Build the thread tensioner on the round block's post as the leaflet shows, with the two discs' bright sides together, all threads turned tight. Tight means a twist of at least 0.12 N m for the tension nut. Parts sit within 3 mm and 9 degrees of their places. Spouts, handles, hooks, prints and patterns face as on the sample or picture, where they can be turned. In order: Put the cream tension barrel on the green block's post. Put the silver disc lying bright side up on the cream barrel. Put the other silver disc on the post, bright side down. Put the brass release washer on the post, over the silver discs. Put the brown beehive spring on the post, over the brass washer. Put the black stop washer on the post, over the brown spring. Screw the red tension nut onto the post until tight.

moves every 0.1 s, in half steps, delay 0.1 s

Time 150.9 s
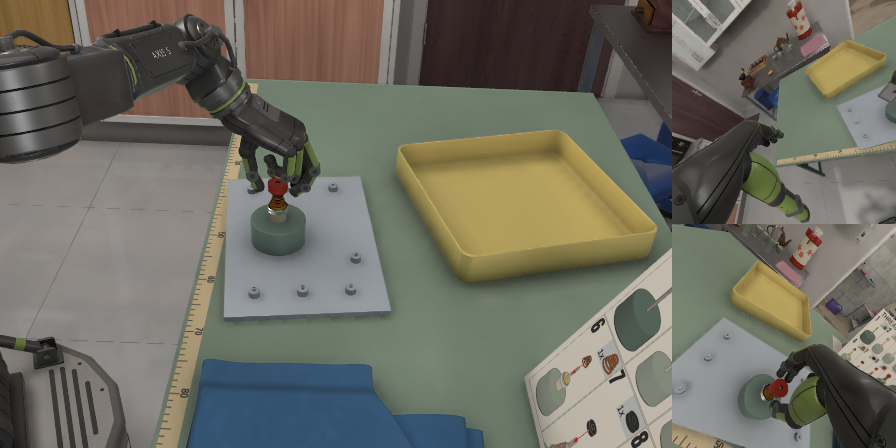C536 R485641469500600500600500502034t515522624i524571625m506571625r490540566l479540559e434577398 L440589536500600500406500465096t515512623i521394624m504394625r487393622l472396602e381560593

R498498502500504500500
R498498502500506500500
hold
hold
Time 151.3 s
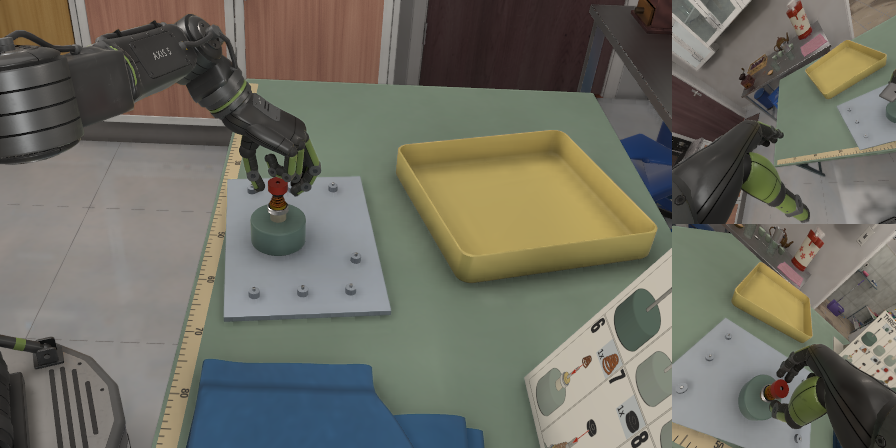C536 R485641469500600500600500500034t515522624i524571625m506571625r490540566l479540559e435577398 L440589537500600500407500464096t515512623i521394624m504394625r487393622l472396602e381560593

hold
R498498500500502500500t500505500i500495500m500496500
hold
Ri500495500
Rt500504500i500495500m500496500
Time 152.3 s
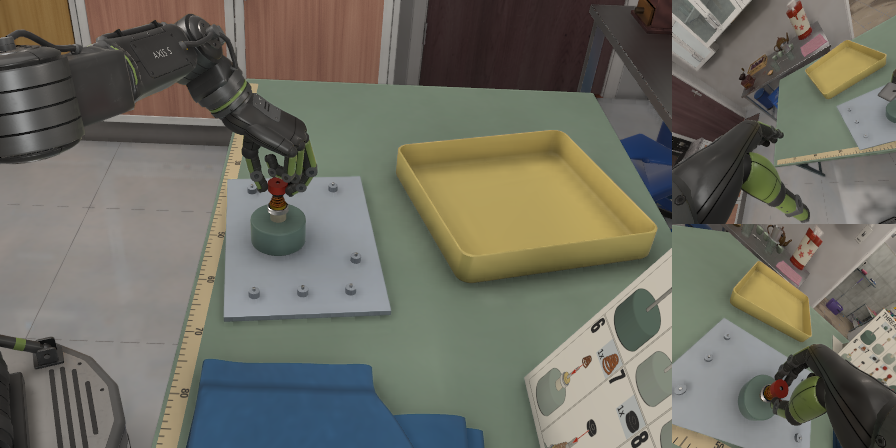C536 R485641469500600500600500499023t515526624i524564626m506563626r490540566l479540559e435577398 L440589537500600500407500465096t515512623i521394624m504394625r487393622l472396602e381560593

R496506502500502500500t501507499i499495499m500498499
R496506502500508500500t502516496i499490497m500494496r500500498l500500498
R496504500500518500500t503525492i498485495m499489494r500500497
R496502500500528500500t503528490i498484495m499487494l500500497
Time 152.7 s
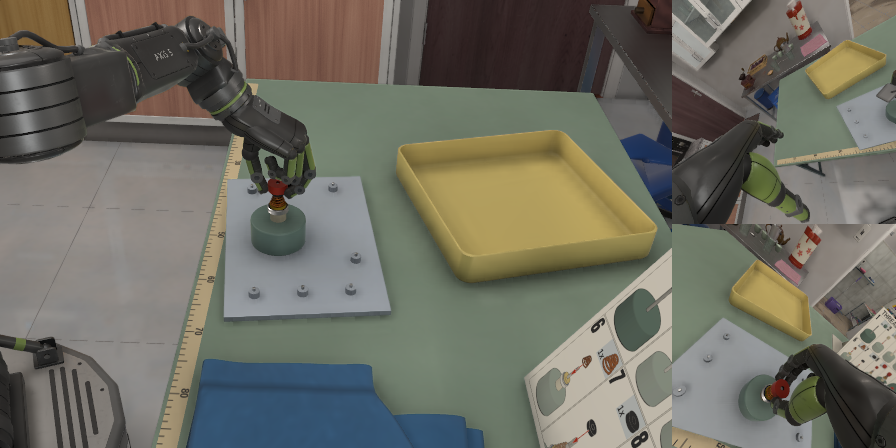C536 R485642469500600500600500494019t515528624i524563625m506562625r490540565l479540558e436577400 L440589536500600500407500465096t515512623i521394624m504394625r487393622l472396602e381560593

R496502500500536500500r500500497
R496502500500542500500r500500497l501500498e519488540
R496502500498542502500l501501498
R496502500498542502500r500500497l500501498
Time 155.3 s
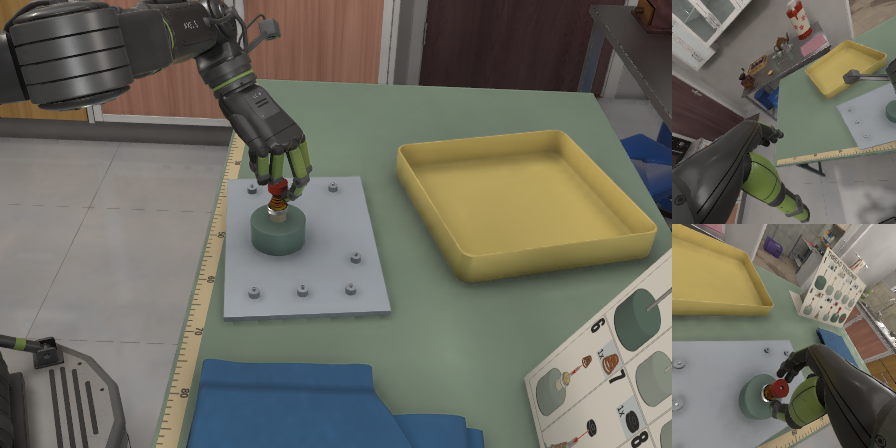C536 R485641470500600500578500438030t515524624i524569625m507569625r490540565l479539559e442573415 L440589537500600500407500465096t515512623i521394624m504394625r487393622l472396602e381559593

Rt500503500i500496500m500496500
R498496500i500495500m500496500
Rt500498500i500495500m500496500
Ri499500500m500496500
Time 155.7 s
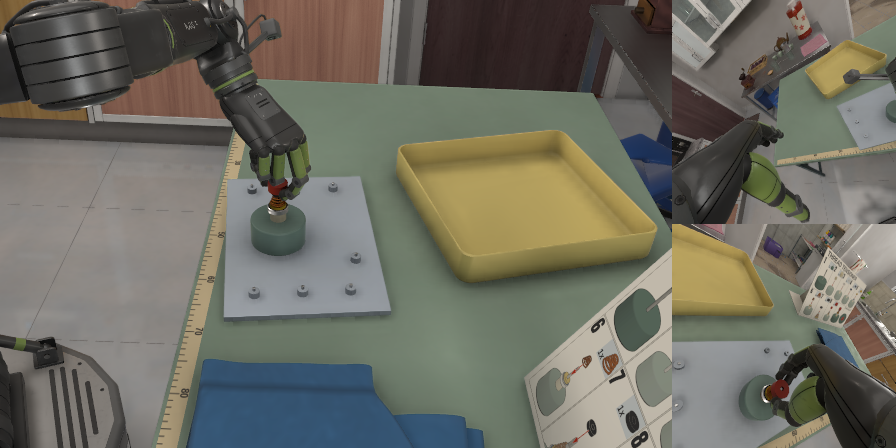C536 R485641469500600500578500438023t515525624i524563626m507564625r490540566l479539559e442573415 L440589537500600500407500465096t515512623i521394624m504394625r487393622l472396602e381559593

R498498500i500501500m500498500
Rt501511498i499494498m499496498r500500499l500501499
R496502500t502521495i499489497m499492496r500500497l500500498
R496506500500502500500t501517496i499491497m499494497l501500497
R498506500498510500500t502517495i498491497m500493497r500500497l501501497
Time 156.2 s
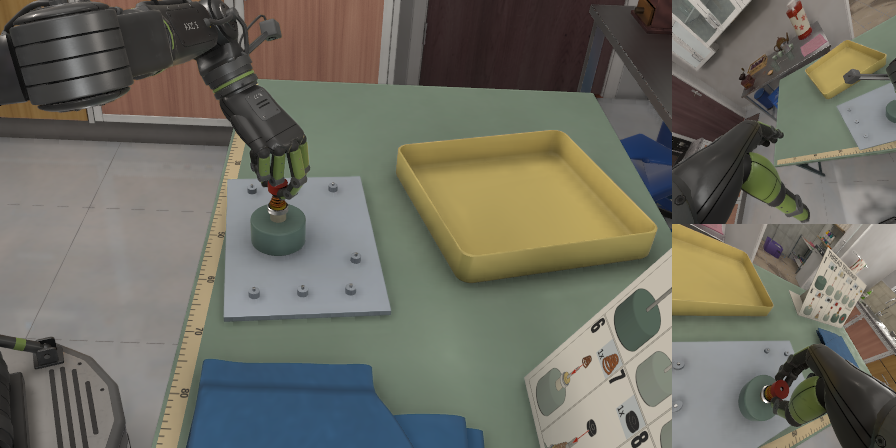C536 R485642469500600501578500437019t515528624i524562625m506562624r490540564l479539558e442574415 L440589537500600500407500465096t515512623i521394624m504394625r487393622l472396602e381559593

R498506500498518500500t502519494i498490497m500492497r500500497l501501497
R498504500500528500500t503522493i498489496m500491496r500500497
R498504500500538500500t504525492i498487496m500489496r500500497l500500498
R498506500500542500500t504526491m499488495r500500497l500500498
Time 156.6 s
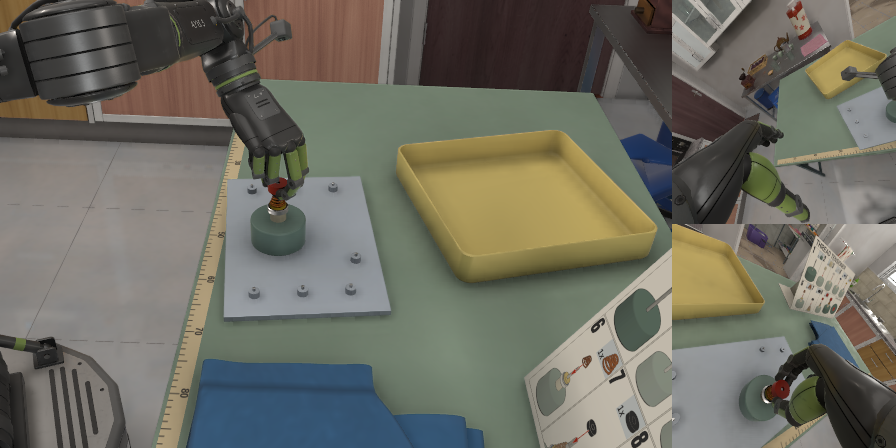C536 R485642469500600500564500423019t513528624i524562625m506562624r490540561l479540554e444574419 L440589537500600500407500465096t515512623i521394624m504394625r487393622l472396602e381560593

R496506500500542500500t505526491l500500498e511502536
R496506500500542502500r500501497l500501498
R498506498500542502500
R498506498500534500500
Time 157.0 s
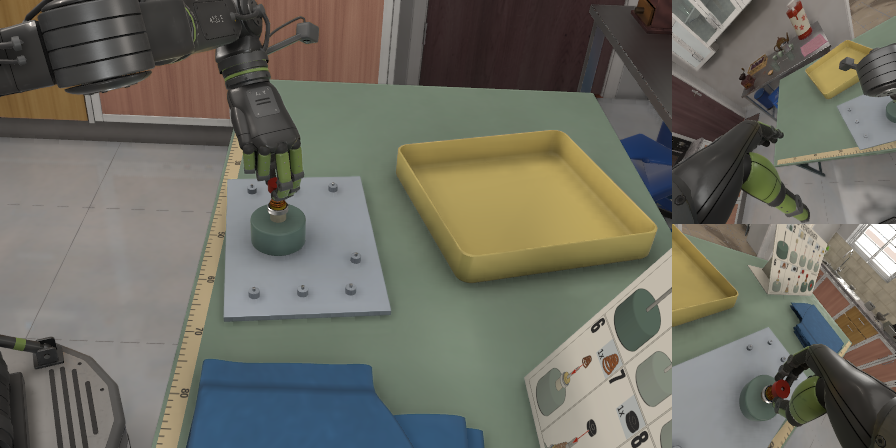C536 R485642470500600500539500408018t512529624i524562625m505562624r491541557l479541552e446575426 L440589537500600500407500464096t515512623i521394624m504394625r487393622l472396602e381559593

R498506500500524500500t507526491i497487495r499501499l500501499
R498506500500514502500
hold
Rt509526491r500502499
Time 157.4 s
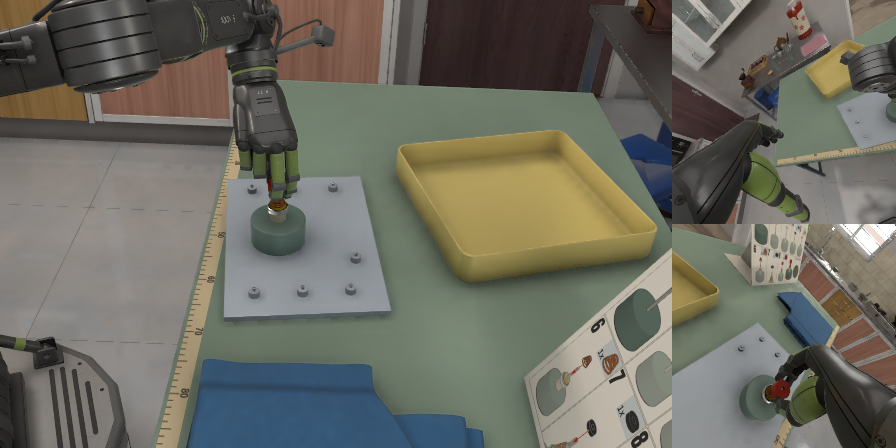C536 R485642470500600501528501404018t511529623i524562625m505562624r490542556l478542551e447575428 L440589537500600500406500465096t515512623i521394624m504394625r487393622l472396602e381559593

hold
Rt507520494i498490497m500491497r500501500
R498500500t502507499i499496499m500497499r500499500
R498494500498502500500t500499500i500501500m500501500
R498494500498504500500t500497500i500503500m500503500r500499500
R496496500500506500500t500495500i500505500m500505500
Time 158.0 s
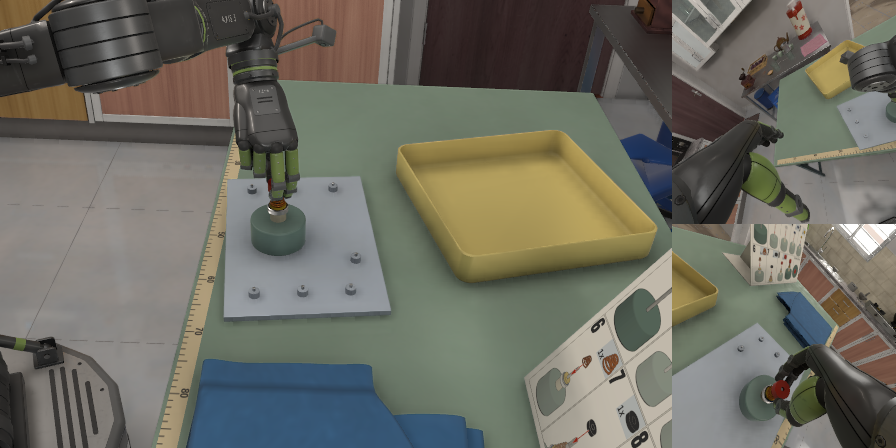C536 R485641470500600500527500404021t511527624i524563625m505563625r490542556l478542551e447575428 L440589537500600500407500465096t515512623i521394624m504394625r487393622l472396602e381559593

R496496500500506498500t503495500i500508500m500507500r500500503l500499504
R498496500500506498500t504497500i500506500m501506500r500499503l500499503
R498498500r500499507l501498506
Rl500499503
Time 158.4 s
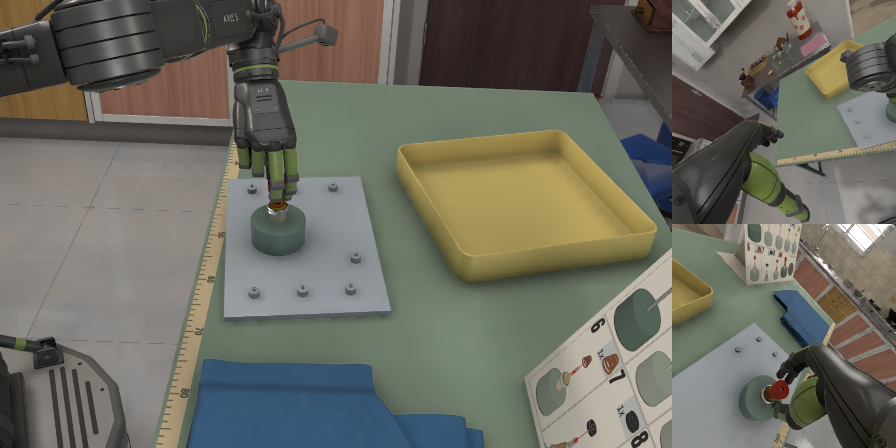C536 R485641470500600500523500403033t514522624i524570625m506570625r490541559l478541554e447575429 L440589537500600500407500465096t515512623i521394624m504394625r487393622l472396602e381559593

Rl500500503
Rr500500502l500500502
Rt501504500i500496500m500496500r500500503l501499503
hold
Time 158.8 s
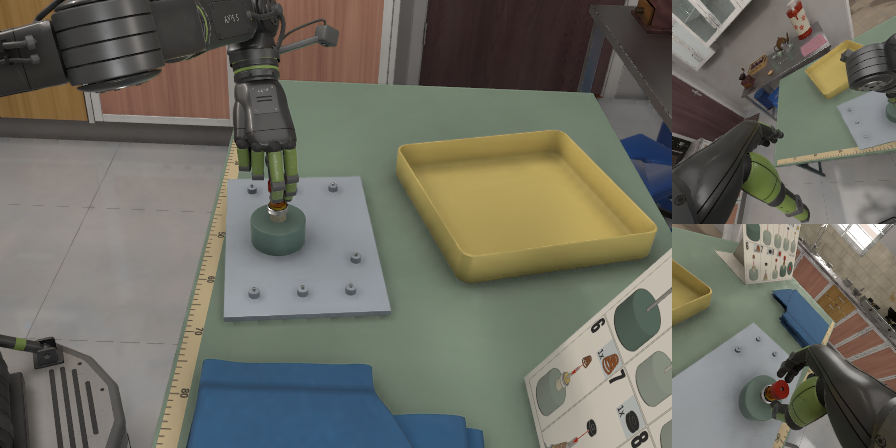C536 R485641470500600500523500403032t515523624i524570625m506570625r490540565l478539558e447575428 L440589537500600500407500465096t515512623i521394624m504394625r487393622l472396602e381559593

R496498500500502500500i500496500m500496500
Rt500502500i500496500m500496500
Rt500502500i500496500m500496500
Rt500499500i500496500m500496500
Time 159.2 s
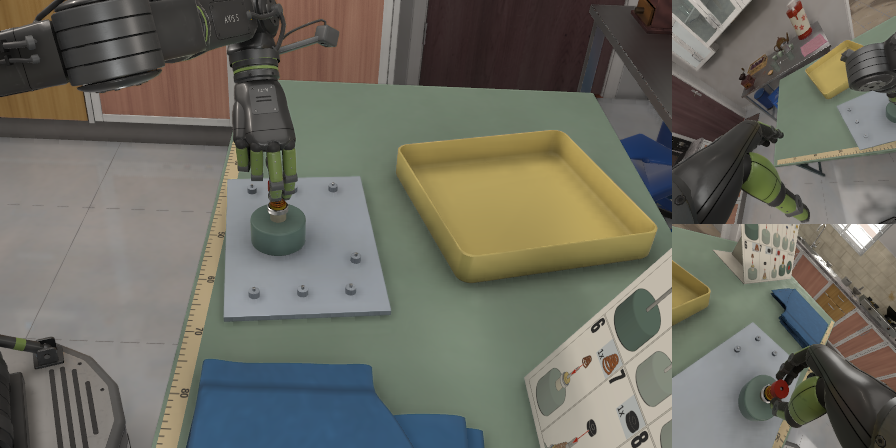C536 R484641470500600500522500403024t515526624i524565625m506565625r490540566l479539560e447575429 L440589537500600500407500465096t515512623i521394624m504394625r487393622l472396602e381559593

Rt500498500i500495500m500496500
Ri500501500m500496500
Ri500499500m500501500
R498502502t501510498i499495498m500496498r500500499l500501499
R498506502t501519495i499490497m500493496r500500497l500500497
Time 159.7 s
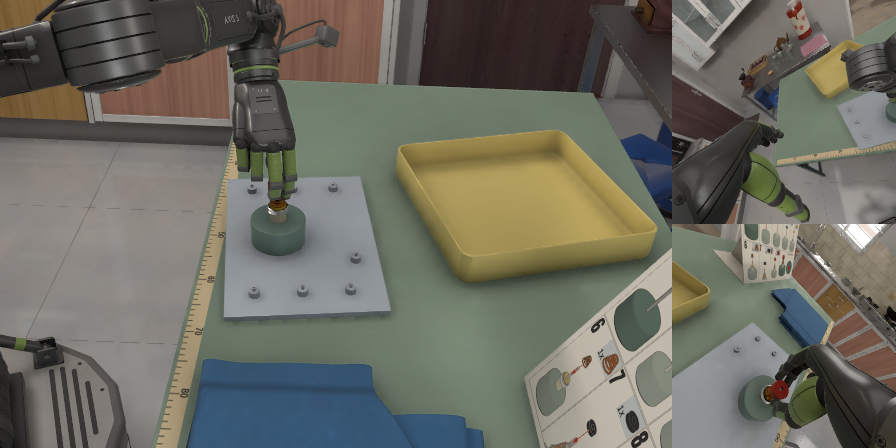C536 R484642469500600500522500403022t515525624i524563625m506562625r490540566l479539560e447576428 L440589537500600500407500465096t515512623i521394624m504394625r487393622l472396602e381559593

R498506502500506500500t501517496l501500497
R498502500500512500500t501517495i498491497m500493497r500500497l501500497
R498502500500520500500t502519495i498489497m499491497r500500497l501501497e502502514
R498504500500526500500t502522493i498488496m499490496r500500497
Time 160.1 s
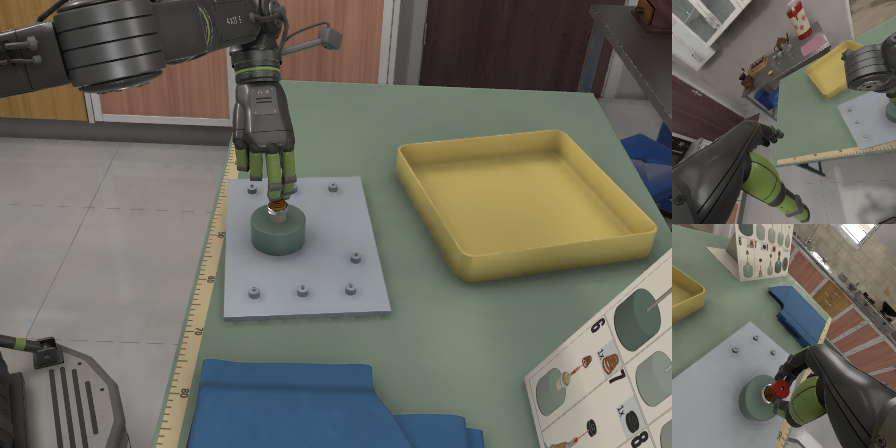C536 R484642470500600500514500401019t514528623i524562625m506561624r490540562l479539556e447576430 L440589537500600500407500464096t515512623i521394624m504394625r487393622l472396602e381560593

R496504500500530500500t504525492i498487496m499489496r500500497l500500498
R496504500500530500500m500489495r500500497l500500498e502498522
R496504500500530502500l500500498e498488524
R496504500502530500500r500501497l500501498
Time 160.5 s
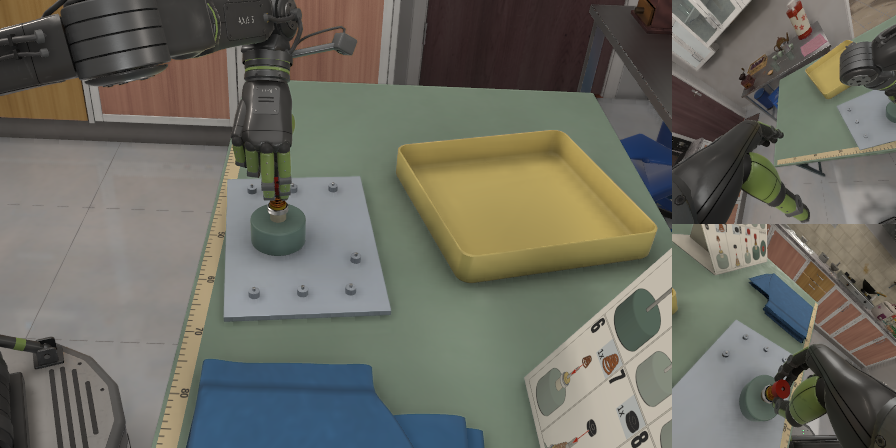C536 R484642470500600500493500400018t512528623i524561625m506561624r491540559l479540553e447575434 L440589537500600500407500464096t515512623i521394624m504394625r487393622l472396602e381559593

R496504502500526500500
R496504500500518500500t507524491m499488495l500501499
R496504500500510502500t508524491r499501499l500501499
hold
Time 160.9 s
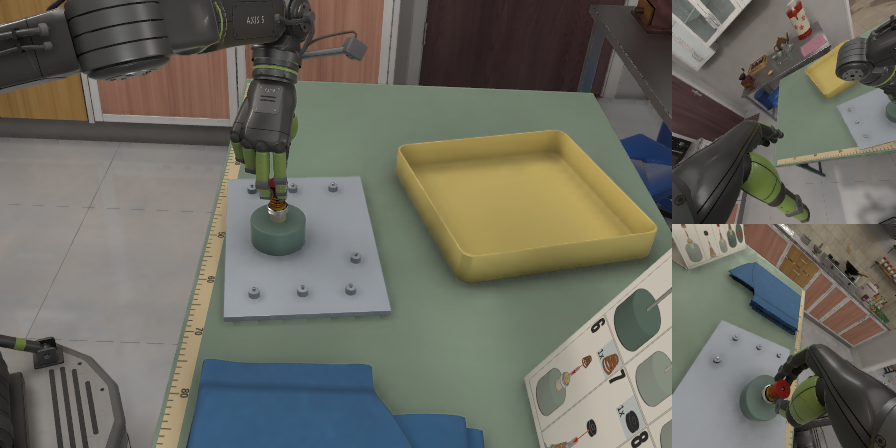C536 R484642470500600500480500402018t512529623i524561625m506562624r490541557l479541552e448576436 L440589537500600500407500465096t515512623i521394624m504394625r487393622l472396602e381559593

hold
R496498500t506518495i498490497m500491497r500501499
R496492500500502500500t502506499i499497499m500497499r501500500
R496492500500504500500t500499500i500501500m500501500
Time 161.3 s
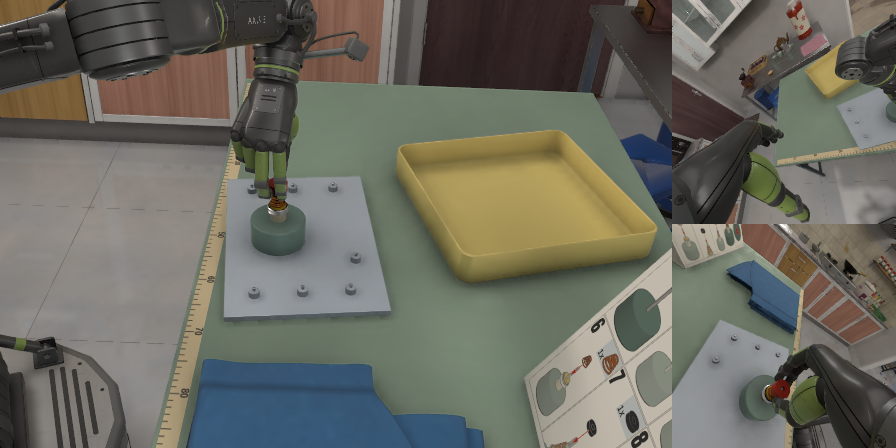C536 R484642470500600500479500402019t513528623i525561625m506562625r490542556l478541551e448576436 L440589537500600500407500465096t515512623i521394624m504394625r487393622l472396602e381560593

R498494500500506500500t500497500i500503500m500503500r500499500
R498496502500506500500t500496500i500505500m500505500
R496496502500506498500t502495500i500509500m500508500r499499504l500499504
Rt502497501i499507500m500506500l500499503
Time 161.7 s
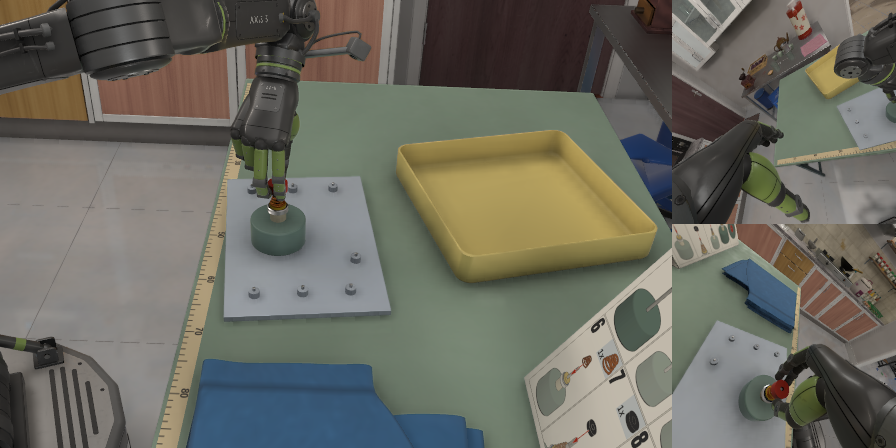C536 R484641470500600500475500403028t513524624i525567625m506567625r490541557l478541552e448576436 L440589537500600500407500465096t515512623i521394624m504394625r487393622l472396602e381559593

Ri499504500r500502505l500498506
Rm501501500r500500505l500500503
Rt501501500r500499505l500500503
hold
